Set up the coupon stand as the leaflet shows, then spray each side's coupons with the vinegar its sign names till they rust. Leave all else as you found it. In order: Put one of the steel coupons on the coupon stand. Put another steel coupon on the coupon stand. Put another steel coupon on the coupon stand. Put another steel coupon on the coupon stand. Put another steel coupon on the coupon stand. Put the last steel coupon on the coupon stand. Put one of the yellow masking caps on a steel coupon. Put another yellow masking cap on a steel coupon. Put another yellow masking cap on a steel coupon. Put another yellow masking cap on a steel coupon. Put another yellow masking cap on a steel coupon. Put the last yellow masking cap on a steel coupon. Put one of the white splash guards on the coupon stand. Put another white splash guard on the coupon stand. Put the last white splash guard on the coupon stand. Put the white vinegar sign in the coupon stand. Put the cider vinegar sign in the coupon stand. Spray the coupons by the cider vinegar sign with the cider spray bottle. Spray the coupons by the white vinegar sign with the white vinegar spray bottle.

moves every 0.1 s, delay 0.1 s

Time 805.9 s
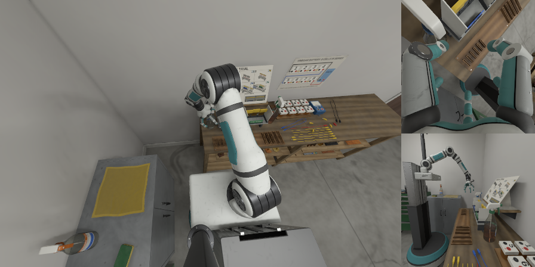C558 R521695401550586509499511401120t500432647i564479647m540555647r460555647l435479647e517567331 E495558

hold
hold
hold
hold
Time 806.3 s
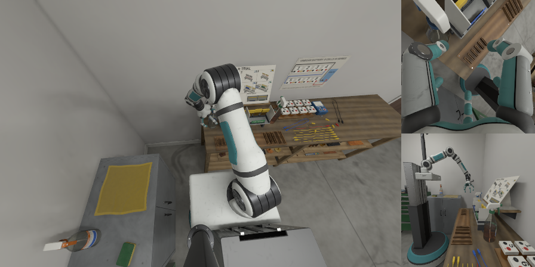C558 R520696401550586509499511401120t500432647i564479647m540555647r460555647l435479647e517567330 E495558

hold
hold
hold
hold
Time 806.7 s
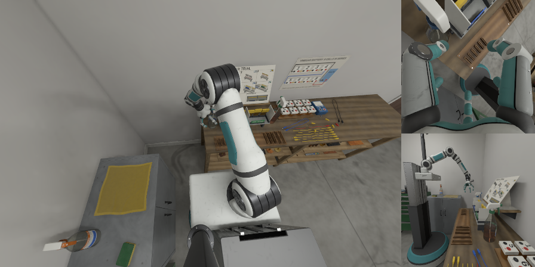C558 R520695401550586509499511401120t500432647i564479647m540555647r460555647l435479647e516567331 E495558

hold
R500499508
R498499520
R497499534
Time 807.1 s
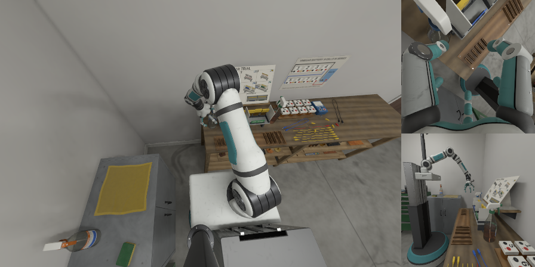C558 R519695404550586509499511401120t500432647i564479647m540555647r460555647l435479647e516568331 E495558

R496499544500499500500
R496499549
R496498547500499500500
R497498535
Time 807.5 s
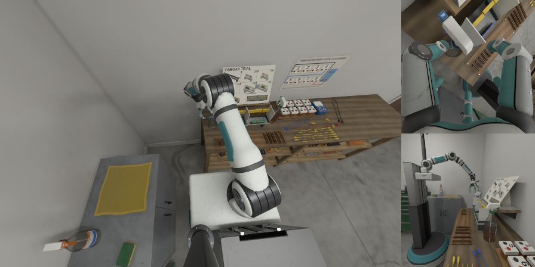C558 R518695423550586509500511401120t500432647i564479647m540555647r460555647l435479647e516580338 E495558

R498498522
R500498511
R501498505
hold
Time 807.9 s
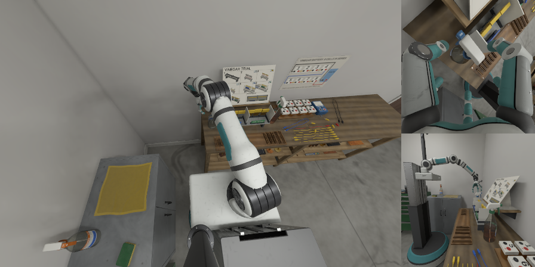C558 R516695432550586509500510401120t500432647i564479647m540555647r460555647l435479647e516590342 E495558

hold
R501499499
hold
R502501499
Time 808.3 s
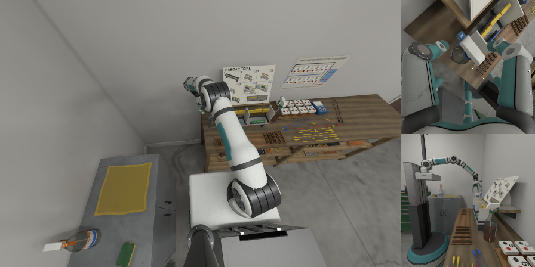C558 R516695432550586509500511401120t500432647i564479647m540555647r460555647l435479647e516590342 E495558

R507508500
R512517501500500501500
R518527503
R521533503
